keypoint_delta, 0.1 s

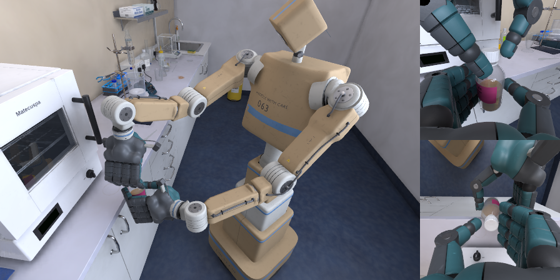R -254 569 564, 0 100 1, -13 1 -99, 38, tips 0 -33 180, 43 31 183, 14 31 183, -14 31 183, -43 31 183. L -244 652 554, -85 18 49, 50 0 87, 55, tips 0 42 180, 43 -39 183, 14 -39 183, -14 -39 183, -43 -39 183. Camera 726, 2 58 82, 100 -4 0

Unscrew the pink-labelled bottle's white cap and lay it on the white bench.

R500500499531500495474500507t500500500i500500500m500500500r500500500l500500500 L500500500493499487508500513t500471492i500512498m500514497r500514497l500513497
